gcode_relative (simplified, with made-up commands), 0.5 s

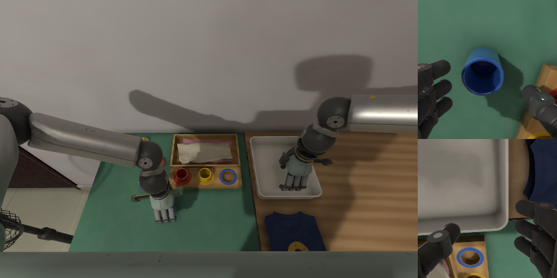R 410 -276 174, 0 1 -100, -100 -1 0, 59, tips 0 -39 145, 23 38 147, 0 38 146, -23 37 146. L 336 151 81, 0 1 -100, 99 10 0, 77, tips 0 48 145, 23 -47 146, 0 -47 147, -23 -47 147. Base. Camera 127 0 799, 58 0 -82, 0 -100 0

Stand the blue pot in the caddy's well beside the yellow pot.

T1 G91 G1 X0.2 Y-0.1 Z-0.1 A0.0 B0.0 C0.0 S59.4
T2 G91 G1 X-5.0 Y4.7 Z-1.2 A-0.1 B-0.2 C0.1 S78.0
